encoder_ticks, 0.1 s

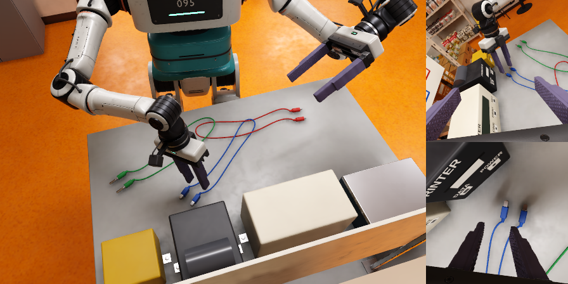R joints 74 17 -69 82 -111 88 97, 548 -18 879, 17 20 -97, -59 -77 -26, 44. L joints 29 49 18 109 -72 97 -59, 436 268 1100, 35 -81 -47, -90 -15 -42, 128. Torso joints 320. Base. Camera 945 11 1650, -56 3 -83, 10 99 -3
2888,2241,1262,2980,789,3054,3155,44,2380,2611,2251,3292,1224,3155,1382,128,320,0,0,2048

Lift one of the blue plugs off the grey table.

2862,2238,1250,2963,771,3021,3153,44,2380,2610,2252,3292,1224,3155,1382,128,320,0,0,2048
